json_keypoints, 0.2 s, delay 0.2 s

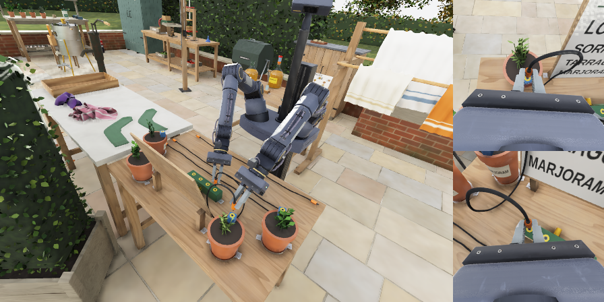R 675 72 107, 58 40 -71, 57 -82 0, 14. L 790 270 203, 71 -6 -71, -9 -100 0, 14. Base. Camera 1210 541 759, -64 -51 -57, -66 74 8
{"right": {"points": [605.0, 23.6, 191.5, 665.1, 85.8, 106.5, 684.6, 57.6, 106.6]}, "left": {"points": [705.5, 277.6, 287.5, 788.5, 253.0, 202.7, 791.7, 287.0, 202.8]}, "base": [0.0, 0.0, 0.000]}

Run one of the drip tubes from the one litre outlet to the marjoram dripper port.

{"right": {"points": [604.7, 24.3, 189.8, 668.6, 80.7, 104.7, 680.2, 63.9, 104.7]}, "left": {"points": [706.0, 278.0, 285.9, 789.6, 260.3, 201.1, 791.5, 280.6, 201.1]}, "base": [-0.2, 0.0, 0.000]}
